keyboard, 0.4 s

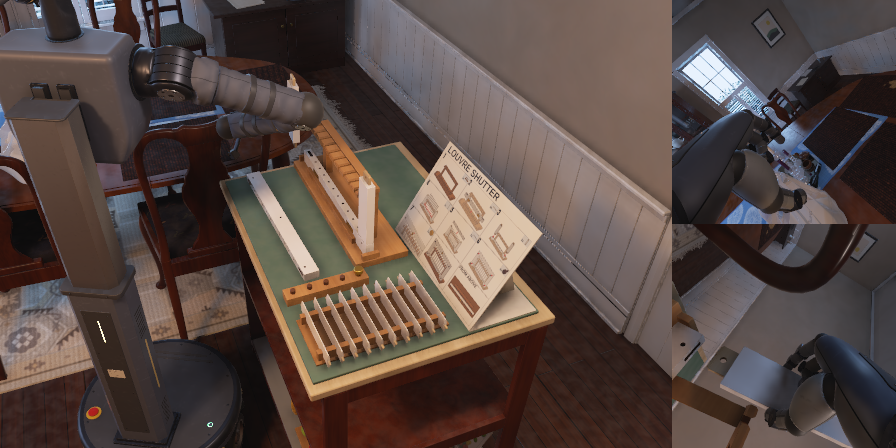R -148 976 1726, 96 21 19, -19 0 98, 33, tips 14 14 124, 14 78 125, 7 45 62, -10 43 56, -22 42 50. L -823 698 1849, 2 94 35, -6 35 -94, 43, tips 15 -7 124, 15 -86 125, 6 -43 74, -10 -40 66, -22 -39 59. Base. Camera 1191, -1 63 78, 100 1 0

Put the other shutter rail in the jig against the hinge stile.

R> d34 f28 w20 q3 l2 x15
